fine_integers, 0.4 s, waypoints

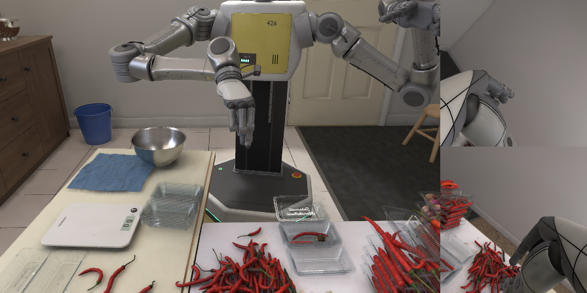R 700 19 247, 25 12 -96, 90 35 27, 12, tips 15 31 134, 16 70 136, 7 47 80, -11 43 71. L 493 384 500, 84 -54 -10, -54 -84 4, 104, tips 9 10 133, 25 -112 135, 6 -113 135, -11 -113 131. Camera 1417 99 582, -88 -17 -44, -19 98 -1
70005,1949,24677,16804,24646,3626,1172,1529,3084,13437,1634,7022,13564,692,4730,8028,-1060,4339,7135,49312,38424,50032,19997,-5442,17897,10370,877,986,13311,2492,-11248,13484,646,-11252,13532,-1139,-11325,13128

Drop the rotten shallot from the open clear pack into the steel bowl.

69860,8606,20936,10593,26867,666,1183,1549,3050,13444,1614,7080,13571,687,4719,8024,-1059,4339,7145,49317,38425,50029,19988,-5461,17906,10370,878,986,13311,2493,-11248,13484,646,-11251,13532,-1141,-11325,13128
